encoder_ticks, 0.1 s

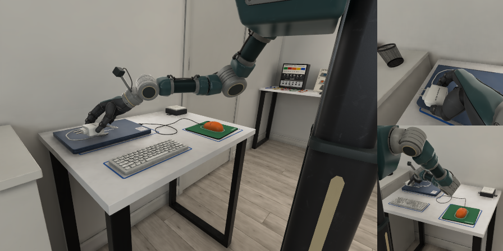R joints 32 22 -62 89 15 -38 85, 552 109 820, 5 67 -74, 100 -7 0, 45, tips 16 15 125, 24 75 125, 7 75 126, -10 40 59, -21 40 54. Torso joints 750. Base. Camera -39 430 1027, 53 -80 -30, -82 -56 5
2415,2298,1344,3065,2224,1619,3015,45,16,15,125,24,75,125,7,75,126,-10,40,59,-21,40,54,750,0,0,2048

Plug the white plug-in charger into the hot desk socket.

2416,2299,1344,3068,2227,1616,3014,31,21,65,103,21,50,118,5,47,114,-10,41,58,-21,40,52,750,0,0,2048
